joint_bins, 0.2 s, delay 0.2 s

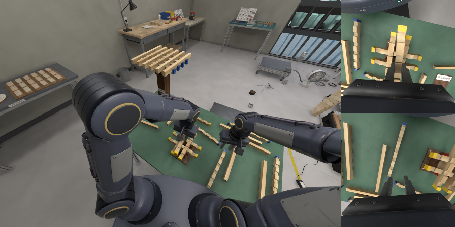R joints -4 12 0 122 -26 51 25, 353 -218 204, 0 0 -100, 5 100 0, 30. L joints -57 35 -26 109 -3 51 18, 363 4 208, 0 0 -100, 30 95 0, 17. Torso joints 541. Base. Camera 48 15 771, 64 13 -76, 20 -98 0

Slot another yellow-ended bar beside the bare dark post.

142 137 126 115 128 125 92 70 125 142 135 123 131 120 131 1 128 128 128 128
